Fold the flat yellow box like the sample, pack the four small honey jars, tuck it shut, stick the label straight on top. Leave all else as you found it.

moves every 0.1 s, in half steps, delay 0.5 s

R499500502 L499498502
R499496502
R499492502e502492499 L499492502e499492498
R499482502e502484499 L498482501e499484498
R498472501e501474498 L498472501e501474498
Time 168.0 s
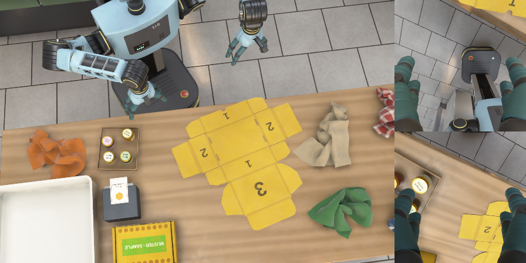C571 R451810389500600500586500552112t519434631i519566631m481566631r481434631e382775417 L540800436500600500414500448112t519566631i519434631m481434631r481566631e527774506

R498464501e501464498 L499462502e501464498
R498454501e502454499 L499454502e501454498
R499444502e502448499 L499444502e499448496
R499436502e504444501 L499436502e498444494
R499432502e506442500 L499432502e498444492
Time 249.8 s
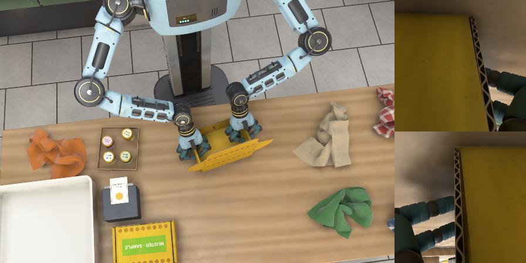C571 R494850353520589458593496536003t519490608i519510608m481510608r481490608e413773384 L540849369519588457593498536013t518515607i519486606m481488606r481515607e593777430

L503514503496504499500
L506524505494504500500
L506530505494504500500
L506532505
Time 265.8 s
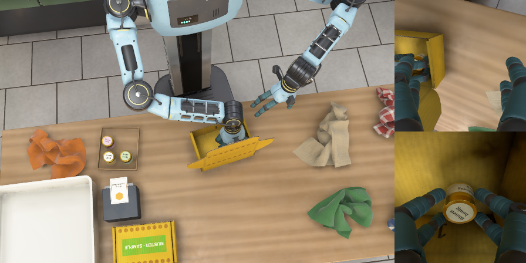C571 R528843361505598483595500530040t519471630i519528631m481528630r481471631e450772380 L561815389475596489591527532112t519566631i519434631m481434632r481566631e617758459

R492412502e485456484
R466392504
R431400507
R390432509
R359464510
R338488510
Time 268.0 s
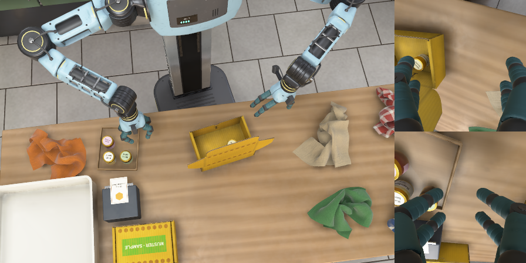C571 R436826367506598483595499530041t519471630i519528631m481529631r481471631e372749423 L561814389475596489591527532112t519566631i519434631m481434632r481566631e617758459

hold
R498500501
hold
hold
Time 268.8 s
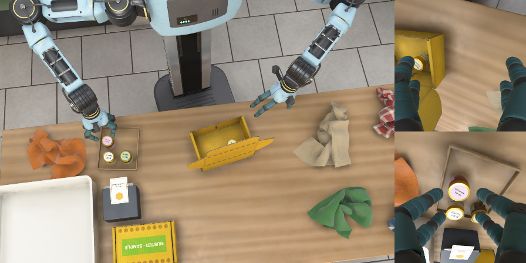C571 R411826369505598483595500530041t519471630i519528631m481529631r481471631e369745438 L561814389476596490591527532112t519566631i519434631m481434632r481566631e617758458

R503554497
R502548501t499505501i500495501m500494500r500505501
R501536504t499511501i500489501m500488500r500511501
R501522502t500511500i500488500m500488500r500512500
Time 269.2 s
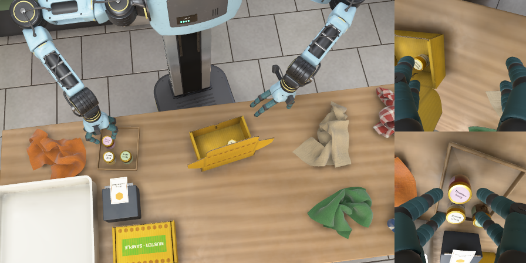C571 R411833366505599484595500530041t519471630i519528631m481529631r481471631e370746433 L561814389476596489591527532112t519566631i519434631m481434632r481566631e617758458

Rt500502499i500496499m500496499r500504499
Rt500505497i500491496m500490496r500510496
Rt500510496i500483493m500481492r500518493
Rt500514495i500478490m500477490r500523490
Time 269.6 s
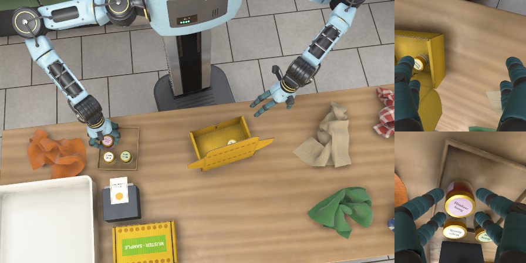C571 R412841366505598484595500530033t518476631i519524631m481525631r481475631e371748429 L561814389476596489591527532112t519566631i519434631m481434632r481566631e617758458

Rt500507498i500487496m500485495r500515495
hold
Ri500488495
hold
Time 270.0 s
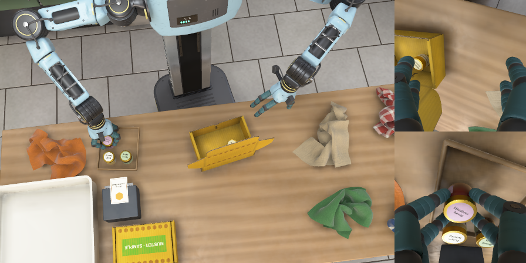C571 R412842366505598483595500530019t519482630i519517630m481519630r481480630e371748428 L561814389476596489591527532112t519566631i519434631m481434632r481566631e617758458

hold
R501454502
R502410501
R521378500
R550378500t500508497i500485494m500483494r500518493
R593410496t500510496i500483493m500481492r500520492
R628446490t500512496i500481492m500479491r500522491
R652478487
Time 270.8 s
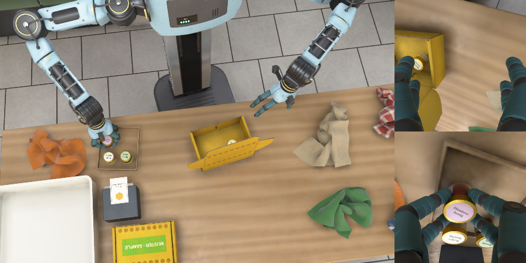C571 R412839366505598483595500530019t519482630i519517630m481519630r481480630e370747431 L561814389476596490591526532112t519566631i519434631m481434632r481566631e617758458

R663492486t499511496
R668498489e567540360
R670500490e588536358
R670500490e604532364
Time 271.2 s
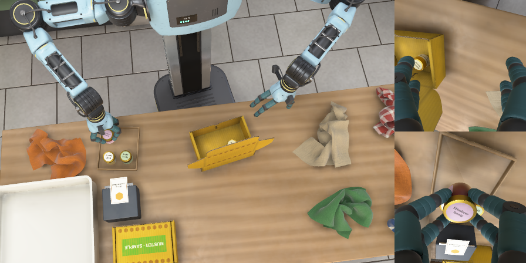C571 R421822365505598483595500530018t519483629i519517630m481518630r481481630e371747428 L561814389476596489591527532112t519566631i519434631m481434632r481566631e617758458

R669500488e618530374
R668500489e632526387
R669500488e642520400
R669500488
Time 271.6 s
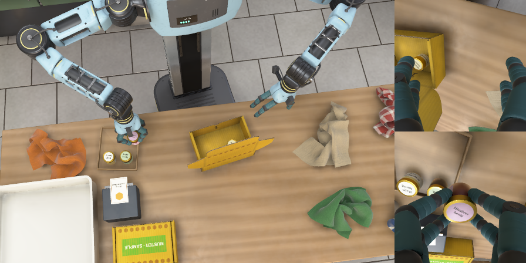C571 R447821362505599484595500530018t519483629i519517630m481518630r481481630e380754406 L561814389476596490591526532112t519566631i519434631m481434632r481566631e617758458

R668500489
R668500489
R660500491
R615500496
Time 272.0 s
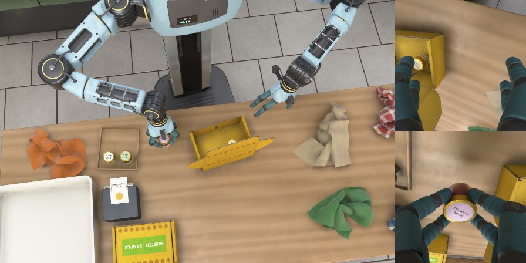C571 R474821360505599484595501530018t519483629i519517630m481518630r481481630e401758386 L561814389476596489591526532112t519566631i519434631m481434632r481566631e617758459

R564500498
hold
hold
R498498501
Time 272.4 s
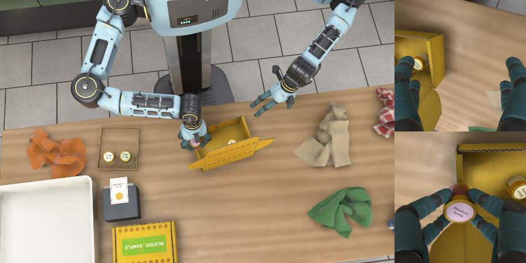C571 R501822357504599484595501530018t519483629i519517630m481518630r481481630e426761377 L561814389476596489591526532112t519566631i519434631m481434632r481566631e617758459

hold
R500504500
R498534501
R499568502
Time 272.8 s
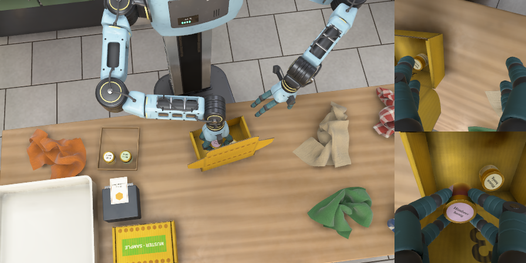C571 R512822357505599483595501530018t519483629i519517630m481518630r481481630e434762376 L561814389475596489591527532112t519566631i519434631m481434632r481566631e617758459

R497594503
R497600503e512542511
R497582503e511532509
R497558503e508520506
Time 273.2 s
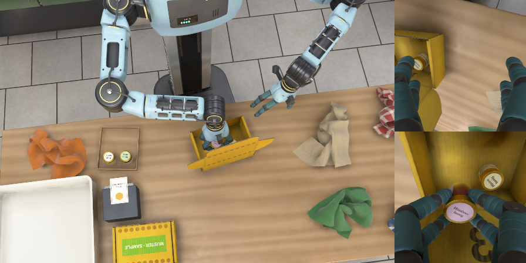C571 R512822357505598483595500530018t519483629i519517630m481518630r481481630e434762376 L561814389475596489591527532112t519566631i519434631m481434632r481566631e617758459

R497532503
R497518503t500508497i500485494m500484493r500517493
Rt500503499i500495498m500494498r500506498
R498502501t500499500i500501500m500501500r500499500
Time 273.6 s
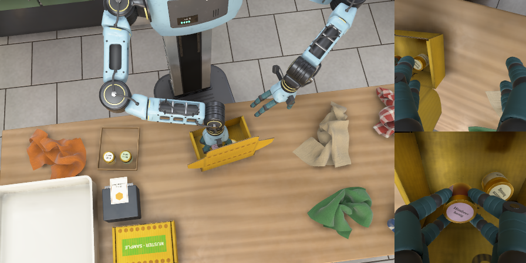C571 R512837357505599484595500530018t519483629i519517630m481518630r481481630e435769378 L561814389476596489591527532112t519566631i519434631m481434632r481566631e617758459

Rt500497500i500503500m500503500r500497500
Rt500495500i500505500m500505500r500495500
Rt500490501i500510501m500509500r500492500
Rt499490501i500511501r500492500
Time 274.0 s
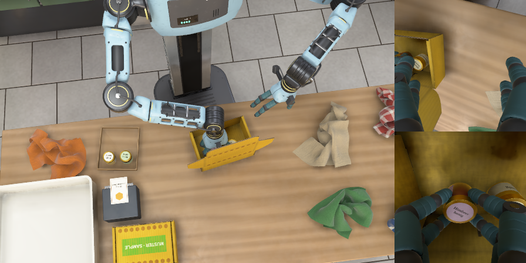C571 R512843357505598483595500530018t519483629i519517630m481519630r481481630e436770378 L561814389475596489591527532112t519566631i519434631m481434632r481566631e617758459

Rt500494501i500507501m500505501r500496501
hold
hold
R499450502
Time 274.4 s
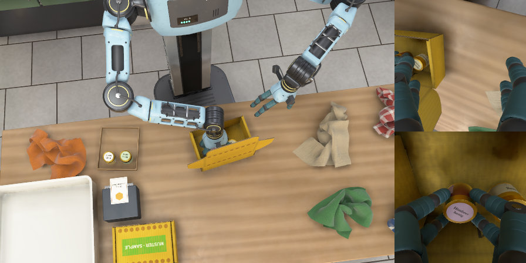C571 R512843357505598483595500530027t519478630i519521630m481523630r481476630e436770378 L561814389475596489591527532112t519566631i519434631m481434632r481566631e617758459

R492406502
R459388502500504500500
R418404499500508500500
R374438497500512500500
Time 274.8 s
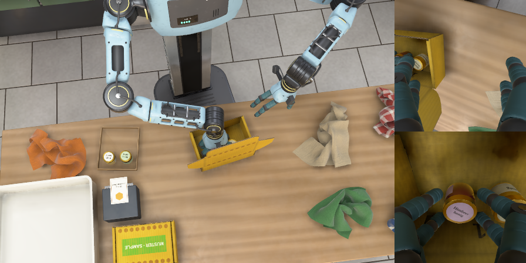C571 R512843357505598483595500530042t519471631i519529631m481529631r481471631e436770378 L561814389475596489591527532112t519566631i519434631m481434632r481566631e617758459

R343470498500514500500e361474532
R326490496501516502500e352478549
R318500497502516501500e351476566
R316504499502516501500e355474582
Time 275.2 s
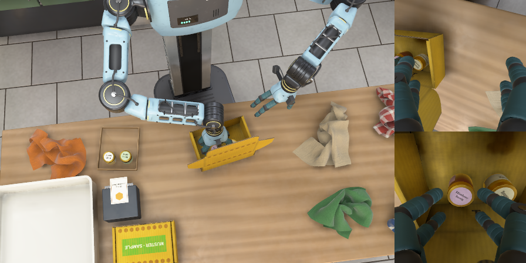C571 R510830357505598483596500529043t519471631i519529631m481529631r481471631e429764377 L561815389475596489591527532112t519566631i519434631m481434632r481566631e617758459

R316504499501516502500
R316504499501518502500
R316504499501518502500
R316504499501518502500
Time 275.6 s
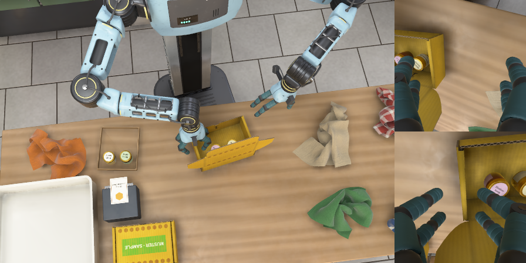C571 R486825356505598482598499522043t519471631i519529631m481529631r481471631e406760384 L561814389475596489591527532112t519566631i519434631m481434632r481566631e617758459

R325504499501516502500
R373502499
hold
R471500502
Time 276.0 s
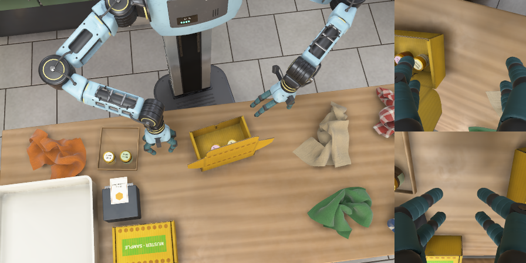C571 R457825355503598482599499513043t519471631i519529631m481529631r481471631e385756400 L561814389475596489591527532112t519566631i519434631m481434632r481566631e617758459

R492500500501502502500
hold
hold
R500526492
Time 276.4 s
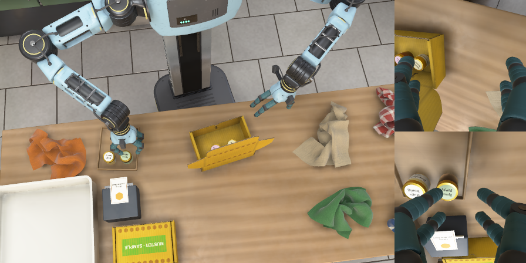C571 R432826355502598482600499505043t519471631i519529631m481529631r481471631e376752414 L561814389476596489591527532112t519566631i519434631m481434632r481566631e617758459

R499552482
R499566482
R499562488
R501554496
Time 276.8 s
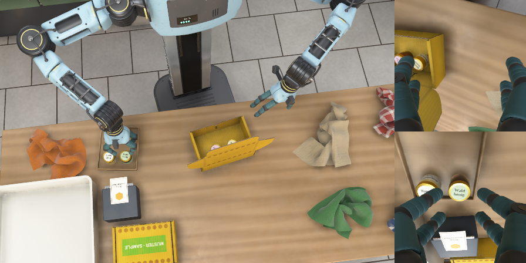C571 R430826354501599483600500504043t519471631i519529631m481529631r481471631e375752415 L561814389476596490591527532112t519566631i519434631m481434632r481566631e617758458

R501548502t500505500i500494500m500494500r500507500
R501536504t500511500i500488500m500488500r500513500
Rt500512500i500488500m500487500
R501510502t500507500i500495500m500494500r500506500
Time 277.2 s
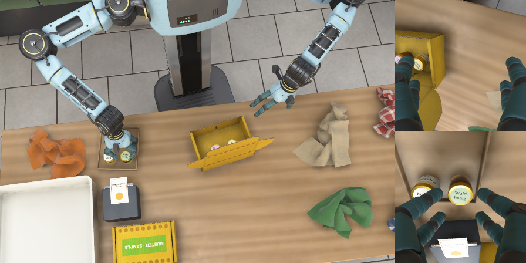C571 R429834352501599483600500504043t519471631i519529631m481529631r481471631e377754411 L561814389476596489591527532112t519566631i519434631m481434632r481566631e617758458

Rt500505500i500498500m500501499r500500499
Rt500504498i500491497m500489496r500512496
Rt499509496i500482493m500479492r500521492
Rt499514494i500475489m500472488r500528488
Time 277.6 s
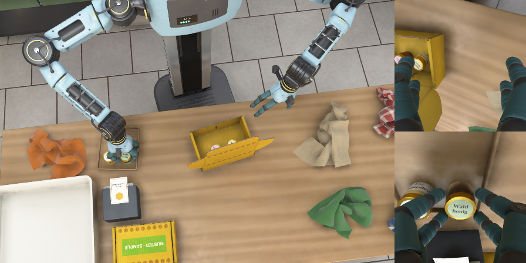C571 R429841351501599483600500504028t519478631i519522631m481523632r481478632e379756409 L561814389476596489591527532112t519566631i519434631m481434632r481566631e617758459

Ri500477490
Rm500474489
Rt500512495m500475489r500526488
hold
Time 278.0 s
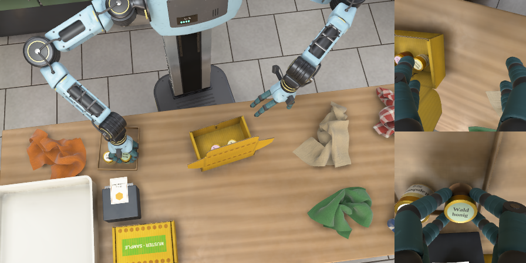C571 R429842351501598483600500504019t519483630i519518631m481521631r481480631e379756409 L561814389476596489591527532112t519566631i519434631m481434632r481566631e617758459

hold
R501456502
R503412503
R519380507500498500500t499510496i500481491m500477490r500523490
R541378513500496500500t499512495i500478490m500475489r500526488
R581408522500492500500
R617444529500490500500e537502439
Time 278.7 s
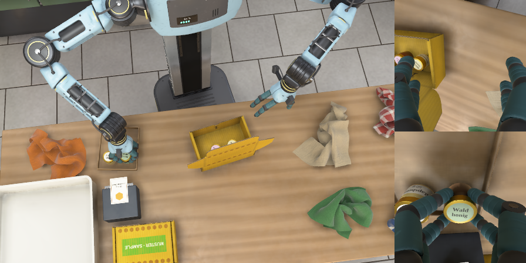C571 R429841351501599483600500504016t519484630i519517630m481519631r481481631e378756410 L561814389476596489591527532112t519566631i519434631m481434632r481566631e617758459

R643476533500488500500
R654490536500488500500
R657498540500488500500
R658500542500488500500
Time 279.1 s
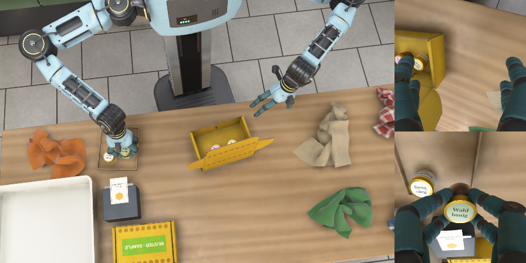C571 R435823353501598483600500506016t519484630i519517630m481519631r481481631e377753411 L561814389476596489591526532112t519566631i519434631m481434632r481566631e617758459

R658502544499486498500
R660502541499486498500
R660502541499486498500e638522429
R660500541499488498500e643516440
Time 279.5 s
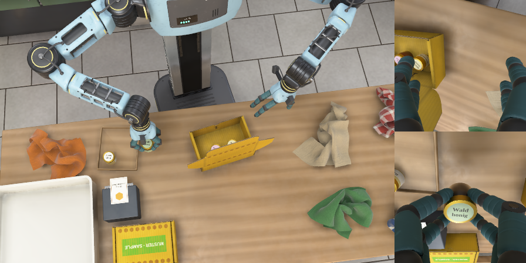C571 R459821358502598483599500512016t519484630i519517630m481519631r481481631e388755397 L561814389476596490591526532112t519566631i519434631m481434632r481566631e617758458

R658500542499488498500e647514453
R658500542499488498500e649514467
R657500540499486498500e651512481
R649500538499486498500e646510495
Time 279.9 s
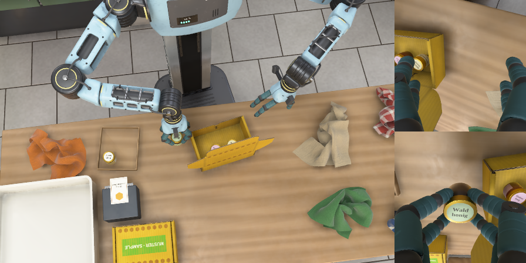C571 R484821364503599483598501519016t519484630i519517630m481519631r481481631e407760383 L561814389476596489591526532112t519566631i519434631m481434632r481566631e617758459

R608500529e607506502
hold
hold
R502498501
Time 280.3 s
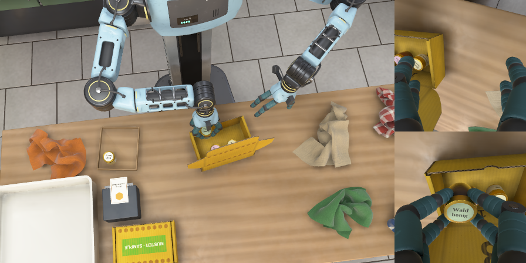C571 R510822370504599483597501526016t519484630i519517630m481519631r481481631e431762376 L561814389476596489591526532112t519566631i519434631m481434632r481566631e617758459

hold
hold
R498534501
R498568501
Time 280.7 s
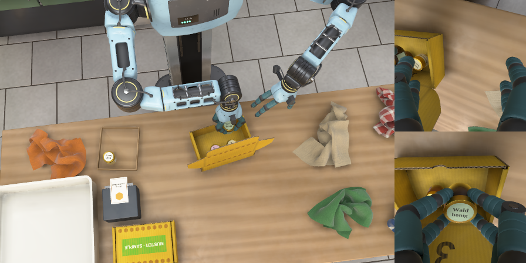C571 R524822373504599483595501530016t519484630i519517630m481519631r481481631e445763376 L562815389475596489591527532112t519566631i519434631m481434632r481566631e617758459

R496596501
R496600501
R496582501
R496558501
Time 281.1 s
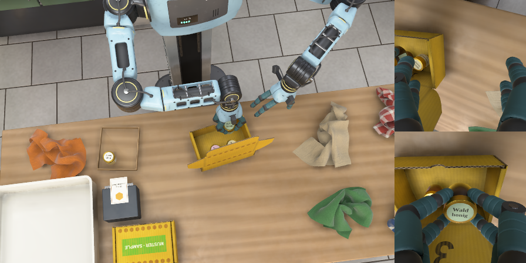C571 R524823373505598483595500530016t519484629i519517630m481519631r481481631e445763377 L561814389475596489591527532112t519566631i519434631m481434632r481566631e617758459

R497534503
R497518503t499508497i500483493m500481493r500520492
Rt500503499i500494498m500493498r500507498
Rt500499500i500501500m500501500r500499500
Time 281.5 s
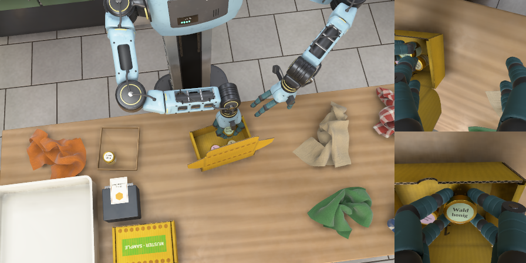C571 R524838373505599483595500530016t519484629i519517630m481519631r481481631e446770379 L561814389475596489591527532112t519566631i519434631m481434632r481566631e617758459

Rt500497500i500503500m500503500r500497500
Rt500495500i500505500m500505500r500496500
Rt500489501i500511500m500509500r500491500
Rt499489501i500512500m500509499
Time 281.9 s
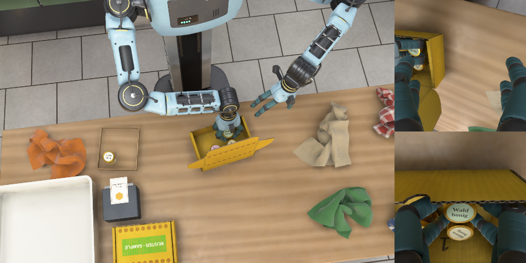C571 R524843373505598483595500530017t519483630i519517630m481520631r481480631e446772379 L561814389475596489591527532112t519566631i519434631m481434632r481566631e617758459

Rt499493501i500507501m500504500r500495500
Rt499498500i500502500
hold
hold
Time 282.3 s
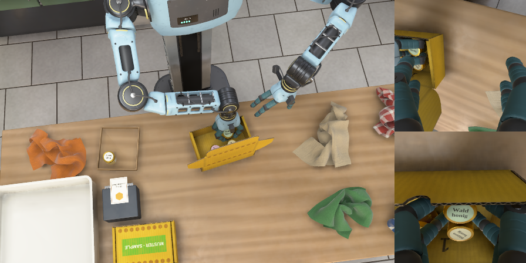C571 R524843373505598483595500530029t519477630i519523631m481525631r481475631e446772379 L561815389475596489591527532112t519566631i519434631m481434632r481566631e617758459

hold
R498456501
R494414500e489456484
R470392496e465448481
R439400491e439450482
R400430485e402466491
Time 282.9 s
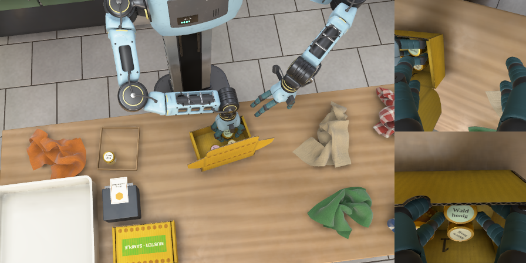C571 R524843373505598483595500530042t518471631i519529631m481529631r481471631e446772379 L561814389475596489591527532112t519566631i519434631m481434632r481566631e617758459

R369462478e371472502
R349486473
R338498474
R336502475
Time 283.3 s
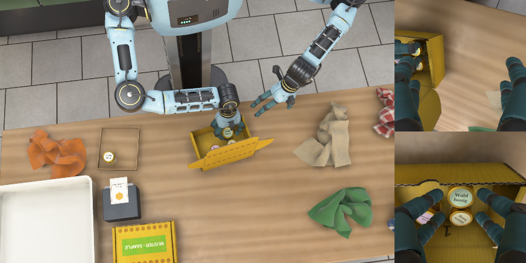C571 R522831373506598483595500530042t518471631i519529631m481529631r481471631e441766377 L561815389475596489591527532112t519566631i519434631m481434632r481566631e617758459

R336504475
R336502475
R336502475
R336502475
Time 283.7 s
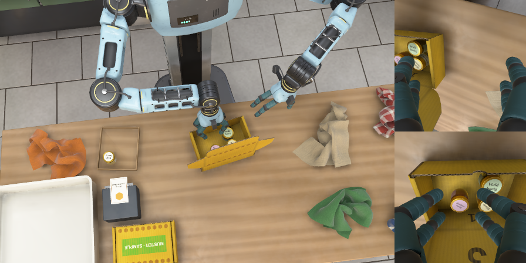C571 R502824369506598483595499530042t518471631i519529631m481529631r481471631e419762379 L561814389475596489591527532112t519566631i519434631m481434632r481566631e617758459

R335504475
R336504475
R336502475
R338502474
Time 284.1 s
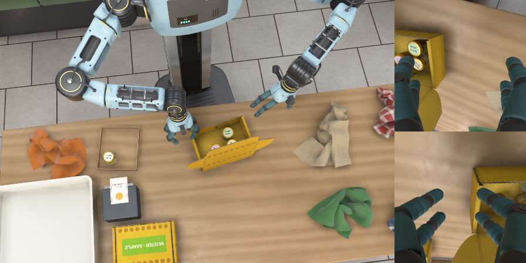C571 R476825364506598483595499530042t518471631i519529631m481529631r481471631e396759390 L561814389475596489591527532112t519566631i519434631m481434632r481566631e617758459

R338502474
R338502474
R347502476
R389500482
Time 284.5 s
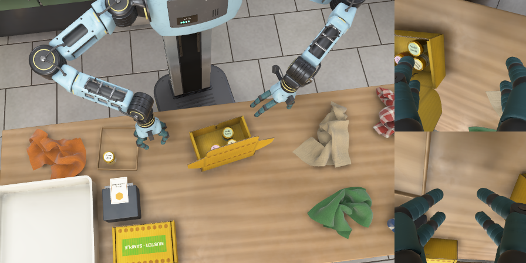C571 R450826360506598484595499530042t518471631i519529631m481529631r481471631e380754407 L561814389475596489591527532112t519566631i519434631m481434632r481566631e617758459

R437498491
hold
hold
hold
